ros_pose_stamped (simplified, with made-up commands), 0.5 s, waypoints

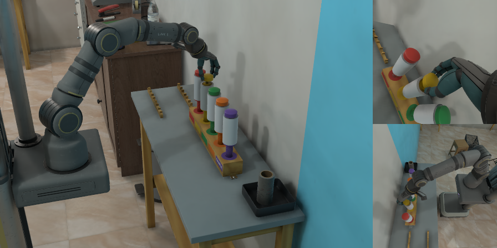R 593 229 244, 0 0 -100, 92 40 0, 34, tips 11 16 105, 18 63 105, 4 63 106. Base. Camera 87 -1337 979, 23 84 -50, 96 -27 -1
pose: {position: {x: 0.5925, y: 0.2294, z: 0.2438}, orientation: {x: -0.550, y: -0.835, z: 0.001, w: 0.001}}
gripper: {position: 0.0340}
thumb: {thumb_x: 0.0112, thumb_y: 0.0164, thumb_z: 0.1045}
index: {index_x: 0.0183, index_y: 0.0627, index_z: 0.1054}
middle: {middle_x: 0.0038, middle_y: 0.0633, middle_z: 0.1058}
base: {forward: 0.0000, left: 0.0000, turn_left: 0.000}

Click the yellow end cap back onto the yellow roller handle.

pose: {position: {x: 0.5903, y: 0.2295, z: 0.2349}, orientation: {x: -0.550, y: -0.835, z: 0.000, w: 0.001}}
gripper: {position: 0.0188}
thumb: {thumb_x: 0.0142, thumb_y: 0.0424, thumb_z: 0.0965}
index: {index_x: 0.0172, index_y: 0.0472, index_z: 0.1018}
middle: {middle_x: 0.0042, middle_y: 0.0512, middle_z: 0.1025}
base: {forward: 0.0000, left: 0.0001, turn_left: 0.000}
